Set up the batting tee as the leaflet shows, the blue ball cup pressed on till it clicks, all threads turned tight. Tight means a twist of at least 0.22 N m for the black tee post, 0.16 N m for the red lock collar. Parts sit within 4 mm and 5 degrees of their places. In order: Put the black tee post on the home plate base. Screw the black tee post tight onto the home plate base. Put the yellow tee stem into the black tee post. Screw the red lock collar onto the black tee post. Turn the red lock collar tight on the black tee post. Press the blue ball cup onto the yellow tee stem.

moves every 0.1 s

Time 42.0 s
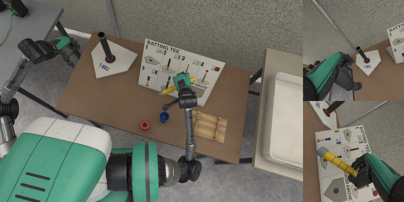C571 R539715345534588533458483589018t516531624i522564625m504564625r488566620l473560609e546728243 L420672357510599502492503400070t515495625i521410626m504411625r488410622l473410609e354678299

R451473530511484491500e506493531
R451473530511485491500e505492533
R451474530512485491500e501491535
R451474530512485491500e497491536
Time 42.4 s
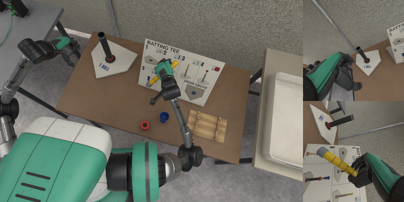C571 R521705356537578551439478576018t516531624i522564625m504564625r488566620l473560609e548724257 L420672357510599502492503400070t515495624i521410626m504411625r488410622l473410609e354678299

R451474531512486491500e492492538
R451473531512487491500t500524491r500499500
R450475530512487491500
R450475530513487491500
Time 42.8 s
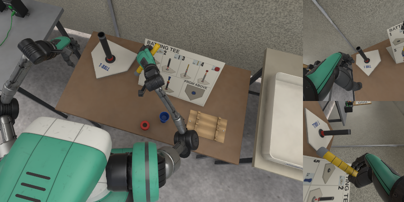C571 R498693372534561572421477557018t516531624i522564625m504564625r488565620l473560609e544720274 L420672357510599502492503400070t515495625i521410626m504411625r488410622l473410609e354678299

R451475530513488491500
R450475530513489491500
R450475530513489490500
R449475530513489490500
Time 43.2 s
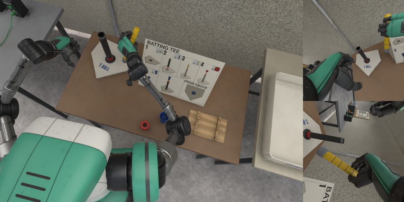C571 R477682385530542586410481540018t516531624i522564625m504564625r488565620l473560609e535716288 L420672357510599502492503400070t515495625i521410626m504411625r488410622l473410609e354678299

R449476530513490490500
R449476529513491490500e468485527
R449477529513491489500
R448479530514492489500
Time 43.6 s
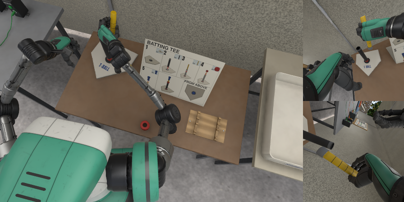C571 R458673396524524594404489527018t516531624i522564625m504564625r488565621l473560609e522709300 L420673357510599502492503400070t515495625i521410626m504411625r488410622l473410609e354678299

R449482530514493488500
R451486527513494488500e471475519
R460495521510496491500e480478514
R473504515507498493500e486487507
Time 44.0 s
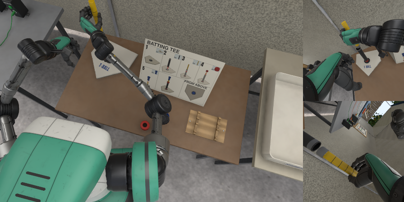C571 R437667408519503598402501519018t516531624i522564625m504564625r488565621l473560609e510699308 L419673357511599502492503400070t515495624i521410626m504411625r488410622l473410609e354678299

R487505508
R496501503
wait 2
R500500500
R501502499
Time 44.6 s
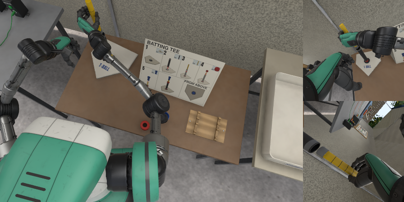C571 R435668410518501598402503518018t516531624i522564625m504564625r488565621l473560609e508698309 L420673357511599502492503400070t515495625i521410626m504411625r488410622l473410609e354678299

R501503499501500500500
R502503499
R501504499
R501504499
